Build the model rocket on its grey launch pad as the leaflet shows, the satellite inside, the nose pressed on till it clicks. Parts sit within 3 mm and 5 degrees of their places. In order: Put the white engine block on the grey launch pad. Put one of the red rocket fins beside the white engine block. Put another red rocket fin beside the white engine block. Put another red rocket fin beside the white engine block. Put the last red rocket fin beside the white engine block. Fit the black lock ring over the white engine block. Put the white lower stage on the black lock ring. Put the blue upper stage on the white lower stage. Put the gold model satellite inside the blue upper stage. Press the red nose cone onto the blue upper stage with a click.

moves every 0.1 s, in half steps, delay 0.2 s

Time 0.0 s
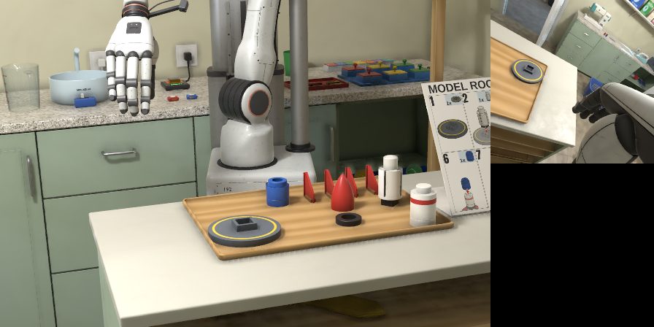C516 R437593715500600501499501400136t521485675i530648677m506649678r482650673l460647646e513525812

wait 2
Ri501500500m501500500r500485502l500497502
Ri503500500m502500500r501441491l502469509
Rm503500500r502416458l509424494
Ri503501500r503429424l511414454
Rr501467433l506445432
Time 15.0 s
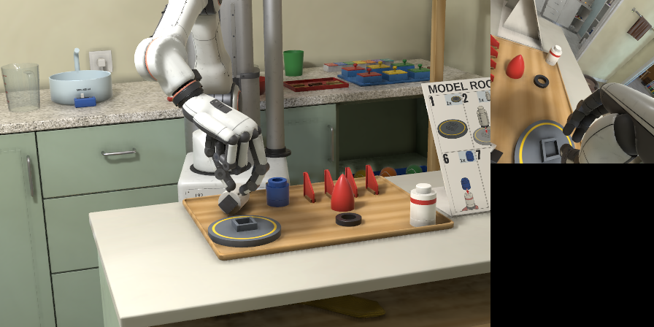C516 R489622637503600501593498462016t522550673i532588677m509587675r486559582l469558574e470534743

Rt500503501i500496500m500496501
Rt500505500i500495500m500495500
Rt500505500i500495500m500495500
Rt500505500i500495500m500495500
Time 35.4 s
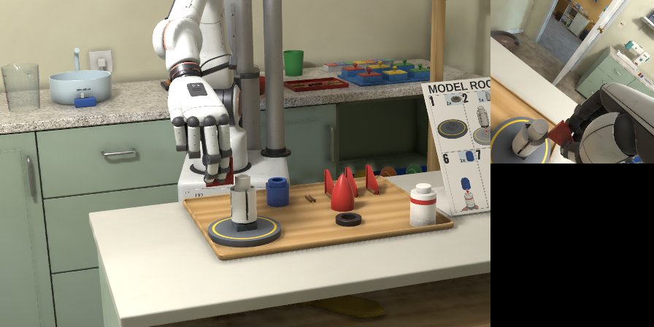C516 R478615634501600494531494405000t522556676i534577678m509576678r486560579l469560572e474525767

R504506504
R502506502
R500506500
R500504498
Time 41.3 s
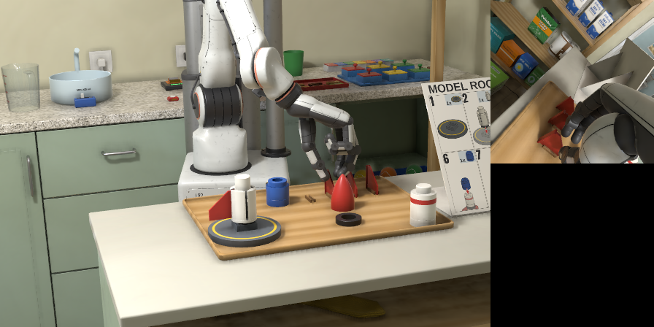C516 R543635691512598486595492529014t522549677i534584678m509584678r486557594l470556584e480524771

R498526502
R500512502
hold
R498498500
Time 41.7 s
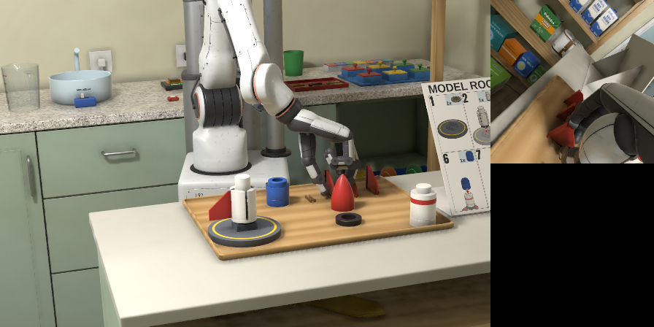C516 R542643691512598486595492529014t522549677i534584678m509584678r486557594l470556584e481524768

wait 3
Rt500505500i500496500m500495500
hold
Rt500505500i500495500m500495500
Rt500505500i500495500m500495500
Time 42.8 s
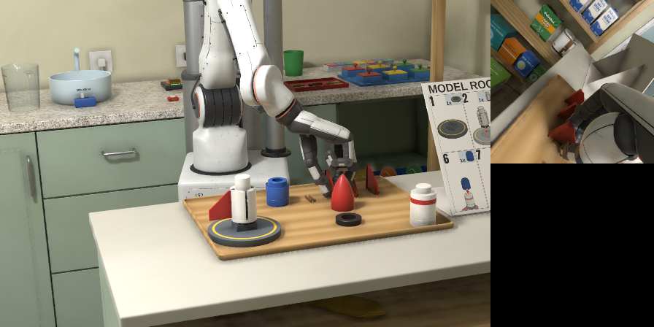C516 R543642691512598486595492529001t522555678i534578679m509577679r486557594l470556584e481524768

Rt502519493i498492497m499493496l501500496
Rt502517494r500500496l501501496
R498490502i498492497m500492496r500500496l501501496
R498472502r500500496
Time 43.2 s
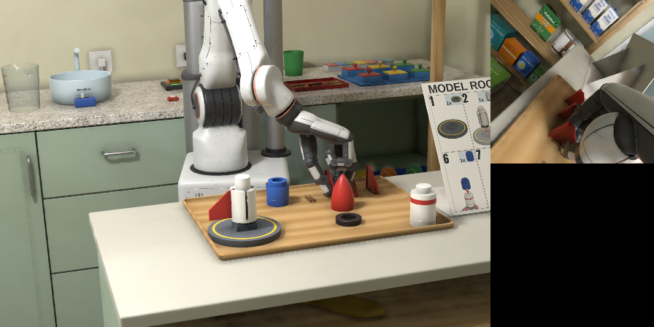C516 R543643691512598486595492529000t522557676i533577678m509577678r486557590l470556581e481524768

R498458502r500501496l500501497
R500450500r500501496l500501497
R500462500
R498480502r499501496l500501497
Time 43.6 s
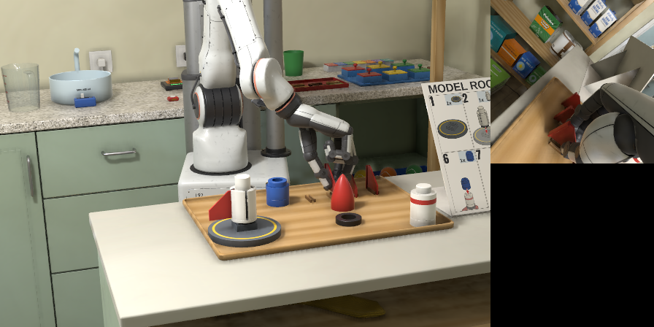C516 R542636691512598486595492529000t522557676i533577678m510577677r486558585l470557577e480523772

R498496502500498500500
hold
Rr500502498l500501498
hold
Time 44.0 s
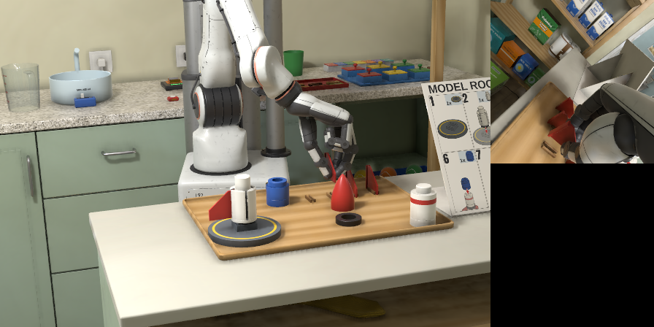C516 R543633691512598486595492530000t522557676i533577678m510577677r486559581l469559574e480523773

R496498496
R484490481
R470480463
R458472446
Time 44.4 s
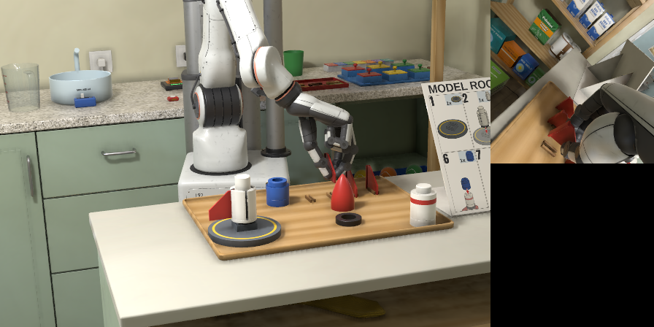C516 R541632689512598485595492530000t522557676i533577678m510577677r486560580l469560572e480523772

R449466433
R444464425
R442464423500502500500
R442464425
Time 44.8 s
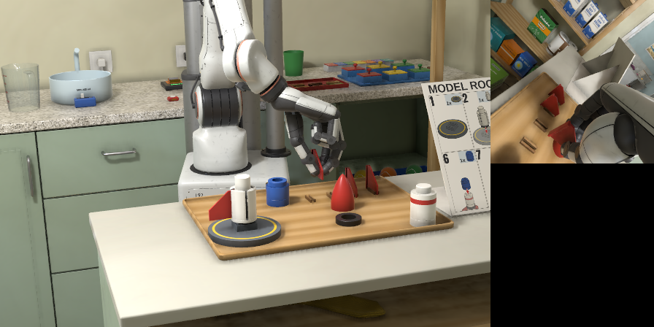C516 R531625675513598486595492530000t522557676i533577678m510577677r486560579l469560572e479525764

R442462425
R442462423500500502500
R442462423
R442462423500502502500
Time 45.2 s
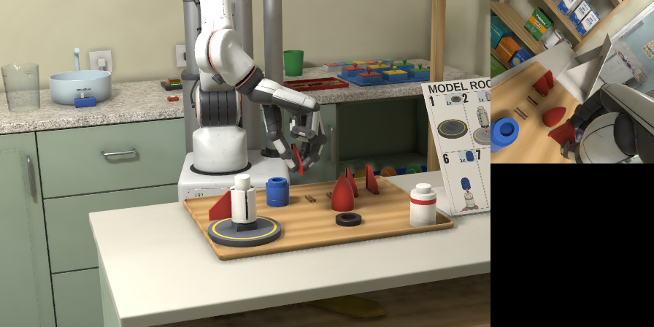C516 R519617658514598486595491529000t522557676i533577678m510577677r486560579l469560572e477529752

R444462423
R444462423
R444466425
R444474425
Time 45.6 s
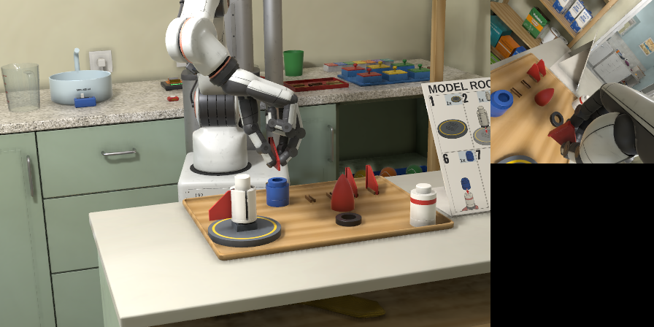C516 R506609640513598487595491529000t522557676i533577678m510577677r486560579l469560572e473538737

R449490431
R463518449
R477544470
R491550487
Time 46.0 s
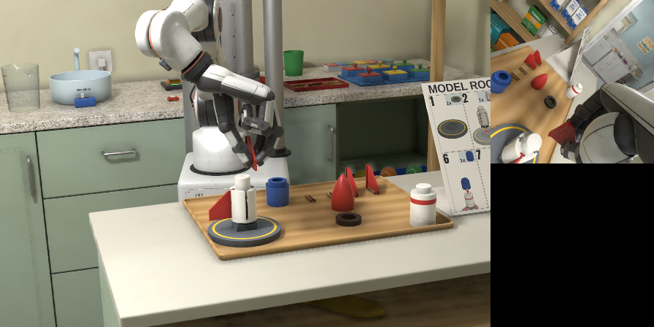C516 R496607625513598487595491528000t522557676i533577678m510577677r486560579l469560572e469551722

R498540496
R500520502500500500500
hold
R500498502
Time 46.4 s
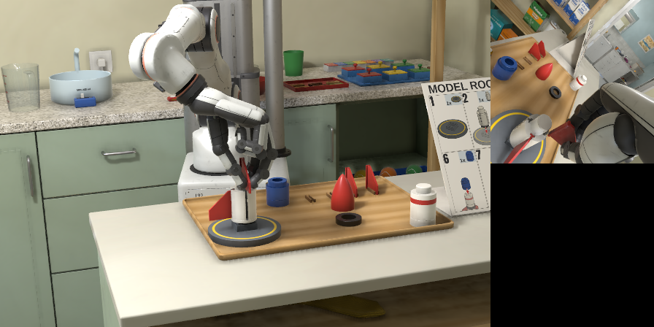C516 R495616624513598488595491528000t522557676i533577678m510577677r486560579l469560572e468553720

hold
hold
R501500506498500502500
R501500508
R501502508
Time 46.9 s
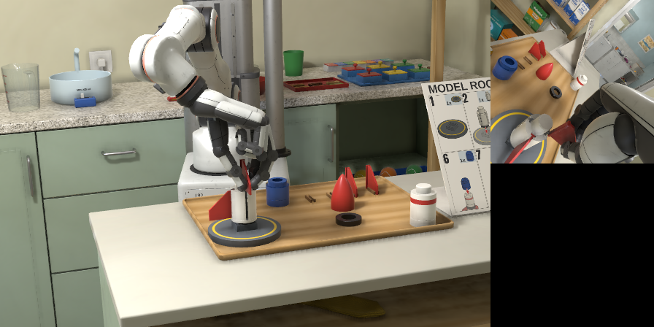C516 R495616624512598487596492528000t522557676i533577678m510577677r486560579l469560572e468552721

R501506506
R501504506
R502504504
R502504502
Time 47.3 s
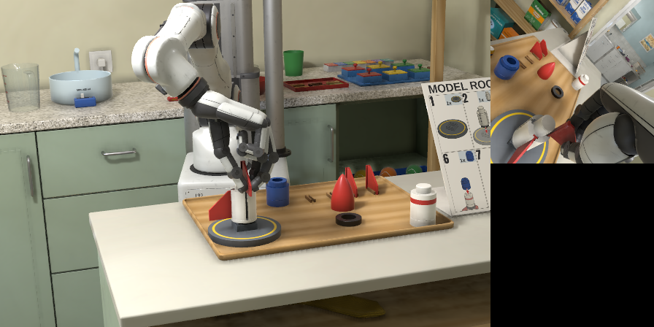C516 R495617625512598487596492528000t522557676i533577678m510577677r486560579l469560572e469551722

R502504502
R500504502
R498504502
R498504502
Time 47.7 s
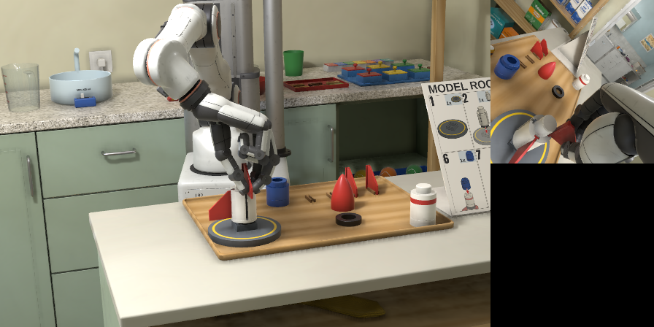C516 R495619625512598487596492529000t522557676i533577678m510577677r486560579l469560572e469551722

R498504502
hold
hold
hold
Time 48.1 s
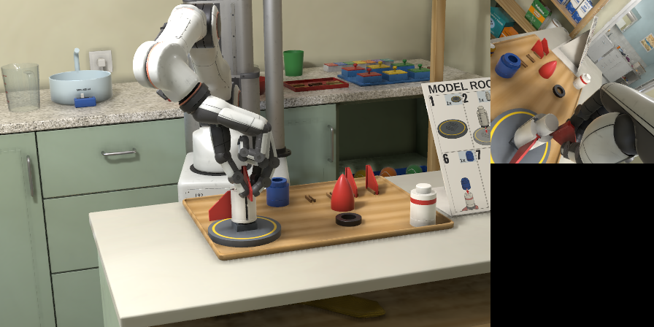C516 R495620625512598487596492529000t522557676i533577678m510577677r486560579l469560572e469551722

R500516502
R500536502
R498546502
R498542502
R498538502
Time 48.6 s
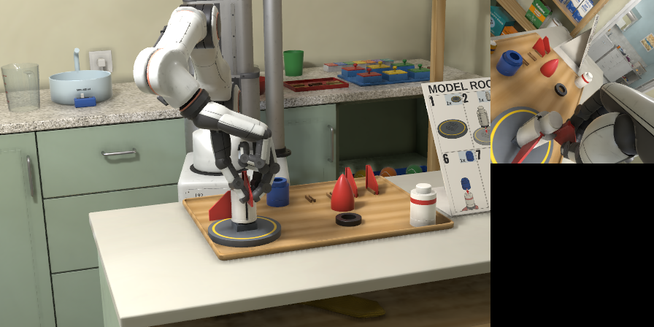C516 R495625625512598487596492529000t522557676i533577678m510577677r486560579l469560572e469552721

R498530502
R498514502
hold
R500498502
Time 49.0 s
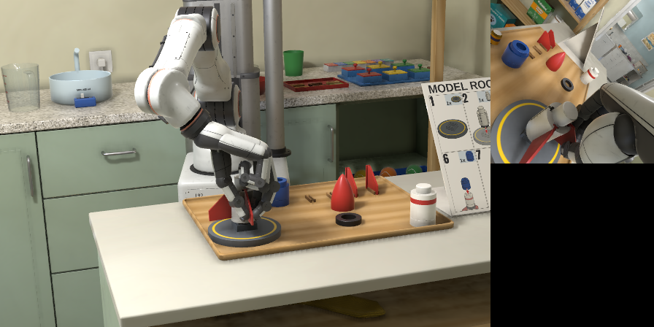C516 R495633625512598487596492529000t522557676i533577678m510576677r486560579l469560572e469553720

Rt501516494i499492497r499501500
Rt500512496i499494498m499494497
R498496502t500504499i500498499m500498499r500501500
Rt500499500i499501500m500501500r501500500
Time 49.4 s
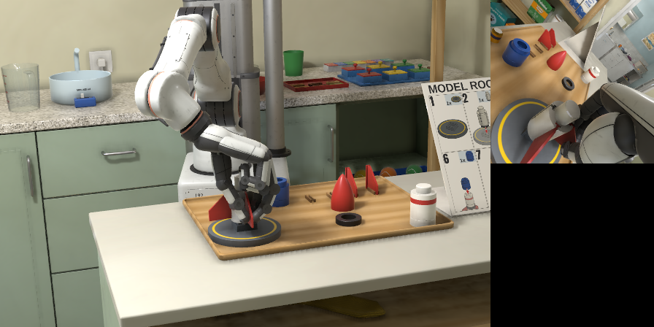C516 R495633625512598487596492529000t522557676i533577678m510577677r486561579l469560572e469553720

R498494502t500499500i500501500m500501500
R500492502t500498500i500502500m500502500r500499500
R500476502t500498500i500502500m500503500
R500456502t500495500i500505500m500505500r500499502l500499502
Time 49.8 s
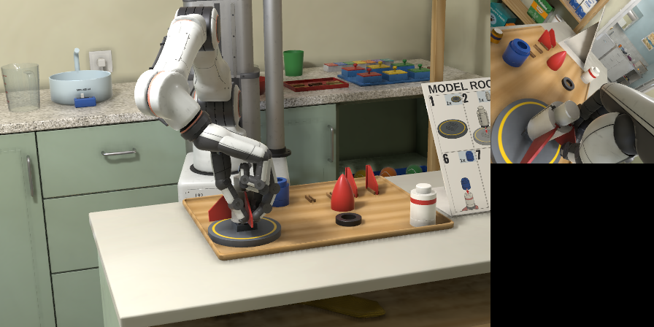C516 R495633625512598487596492529003t521554677i533579678m509578678r486561580l469560572e469552720

R500434502m500505500r500498506l501496504
R503420508l500499506
R518416522502502500500r499498509l502497506
R534428541t500499500l501499508
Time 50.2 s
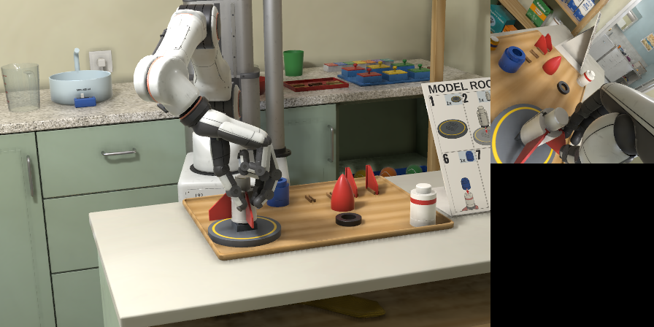C516 R495622625512598486596492529012t521550677i533583678m509583678r486559584l469557575e469550722

R552462559504500502500r500499506
R561494572506500501500
R566512578506500501500r500500502l500500502
R566514578506500501500
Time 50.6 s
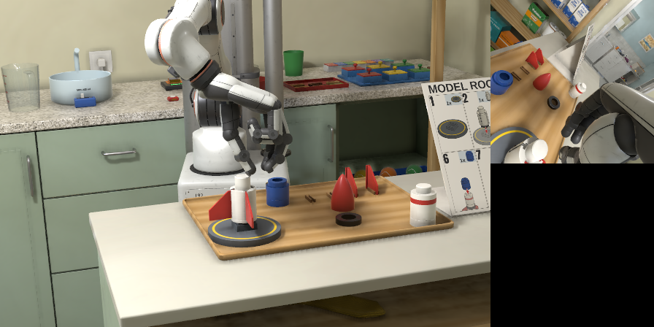C516 R504610635511599488596492528014t521549677i533584678m510584678r486557592l470555583e474540733

R566516578506500501500r500500501
R566518578506500499500
R566516578506500499500m499500500
R566514576506500499500
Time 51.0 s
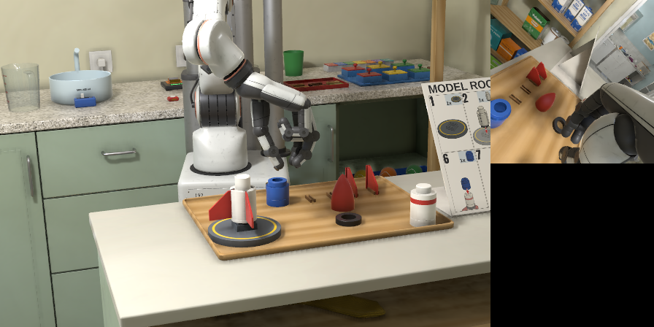C516 R519614652509599492596493527014t521549677i533584678m510584678r486557593l469555585e478532747

R566516578506500499500
R566516578506500499500
R566516578506500499500
R566516578504502500500
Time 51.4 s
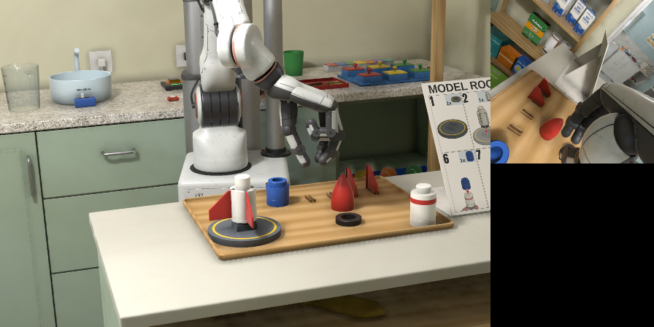C516 R533618669508600496596493526014t521549677i533584678m509584678r486557593l469555585e482527758

R564516576504502500500
R559516572506500499500
R552524561
R541532548504500498500
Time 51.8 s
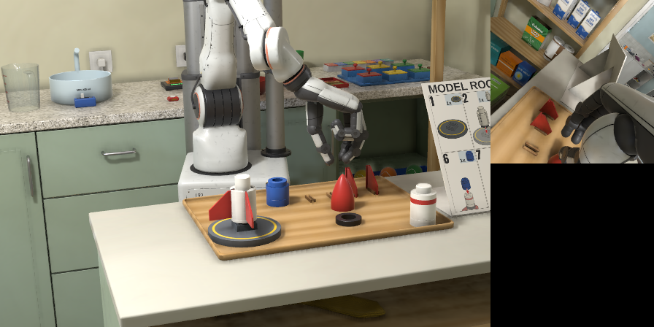C516 R548622686507600499597494525014t521549677i533584678m509584678r486557593l470555585e483525767

R525536530
R509536513
R500522504
hold
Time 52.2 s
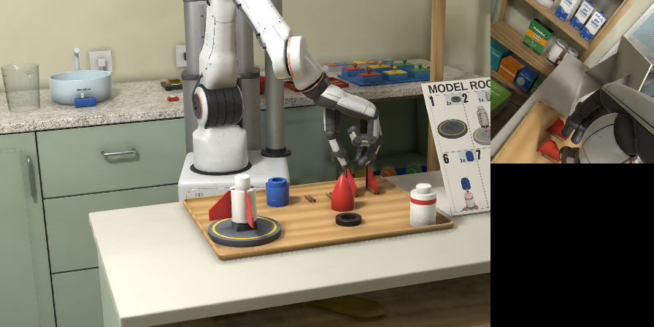C516 R556630696507600501597493525014t521549677i533584678m509584678r486557593l470555585e484525768

R498498500
R498500500500500500500
R498502500
R495510494500496500500
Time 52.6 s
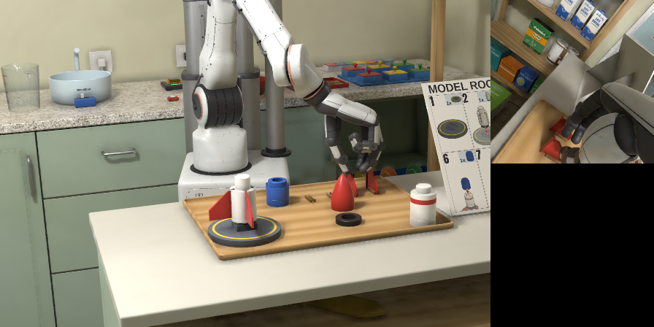C516 R556632696507600502597492525014t521549677i533584678m509584678r486557593l470555585e484525767

R491524489500492500500
R491534489
R495536494500498500500
R498532500
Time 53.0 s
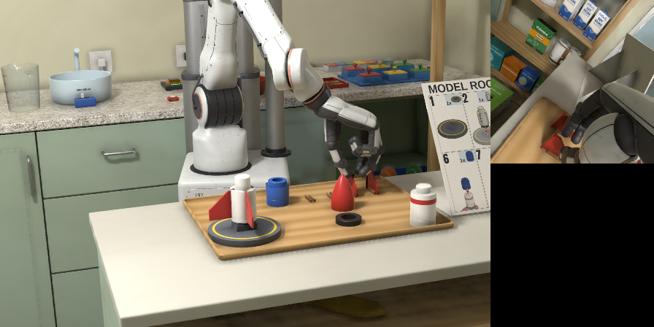C516 R555636694507600502596493528014t521549677i533584678m509584678r486557593l470555585e486526763

R498524500
R498512502
hold
hold
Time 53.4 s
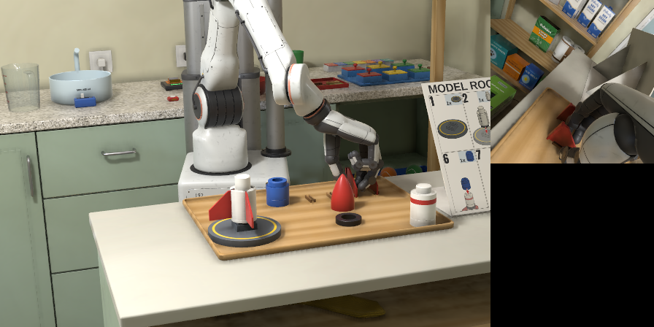C516 R555642694507600502596493529014t521549677i533584678m509584678r486557593l470555585e487527760

hold
Rt500503500i500497500m500498500
Rt500505500i500495500m500496500
Rt500505500i500495500m500496500
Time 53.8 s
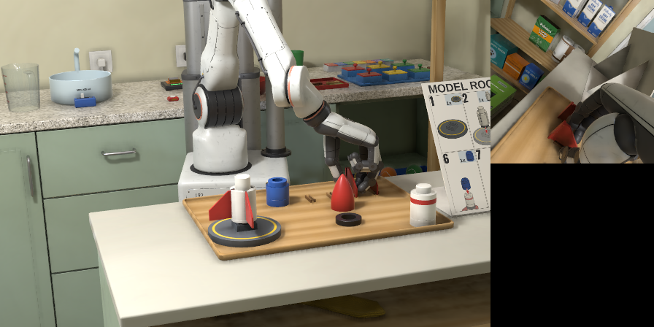C516 R555642694507600502596493529013t521549677i533584678m509584678r486557593l470555585e487527760

Rt500505500i500495500m500496500
Rt500505500i500495500m500496500
Rt500505500i500494500m500496500
Rt500500499i500500499m500495500
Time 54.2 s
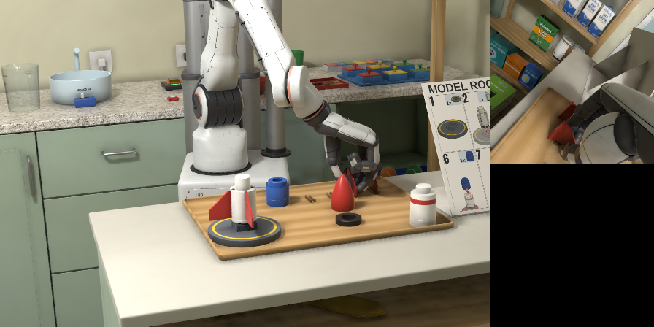C516 R555642694507600502596493529002t522555677i534578679m509579678r486557593l470555585e487527760

Rt500505498i499497498m500499499
Rt501512495i498494497m500497497r500501497l501501497
Rt502519494i498491497m500495496r500500496l501501496
R498496500t502518494i498490497m500493497r500500496
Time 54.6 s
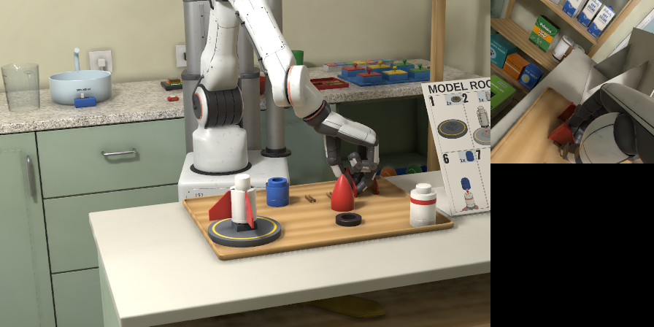C516 R555642694507600502596493529000t521556676i534577678m509577678r486557593l470556584e487527760

R498480500r500500496l501501496
R498462502m499493497r500500496
R498452502r500501496l501501497
R498454502r500501496l500501497
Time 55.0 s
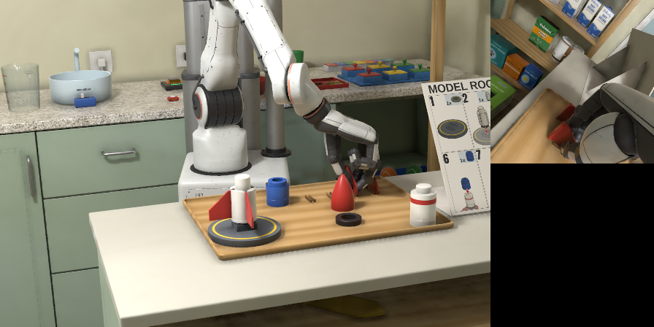C516 R555639694507600502596493529000t522557676i534576678m509577678r486557587l470557579e486526762

R498470500
Rr499501496l500501497
hold
Rr499501497l500501497
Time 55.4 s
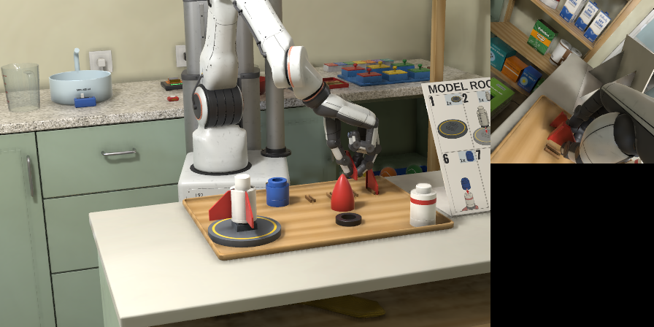C516 R555632694507600502596493529000t521557676i534576678m509577678r486558583l470558575e485526764

R496498500500502500500
R485494493500516500500r500502498
R473490487500534498500
R462484480500550498500
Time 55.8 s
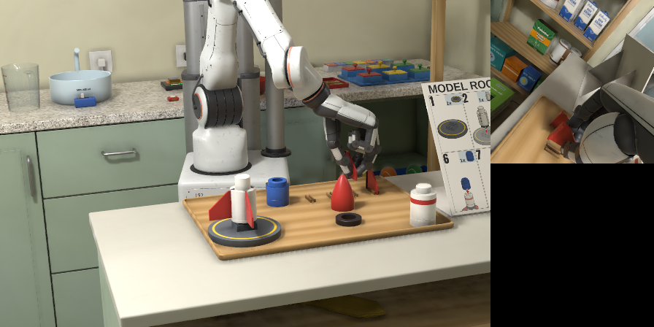C516 R554632693507600502597493524000t521557676i534576678m509577678r486559580l469559573e484525765

R455482476500560500500
R451480475500566500500
R449480473500568500500
R451480473498568500500
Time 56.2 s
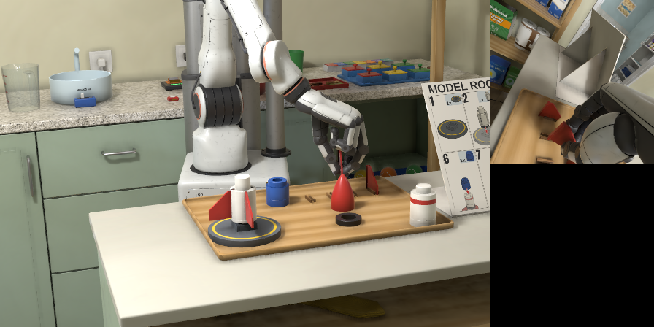C516 R545629687508600500598493480000t521557676i534576678m509577678r486560580l469559573e479523778

R453480473498566502500
R455482474498560502500
R460484478498554502500
R464486479498550502500
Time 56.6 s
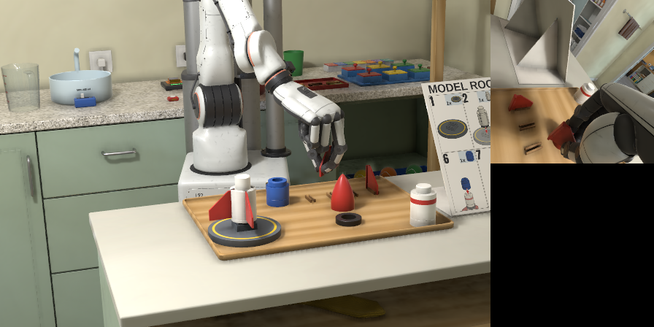C516 R535625681507600497577493437000t521557676i534576678m509577678r486560580l469559573e475522791

R470486483498542502500
R474488484498538502500
R474490484498536502500
R472488485498536502500
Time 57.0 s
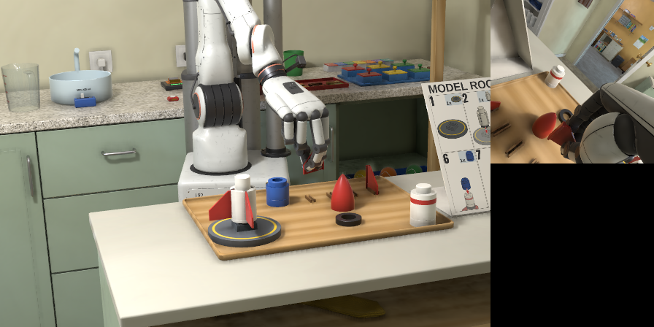C516 R528623677505600495551493414000t521557676i534576678m509577678r486560580l469559573e473523797

R474488484498536502500
R474490484500536502500
R472490483500536502500
R470488481500542504500
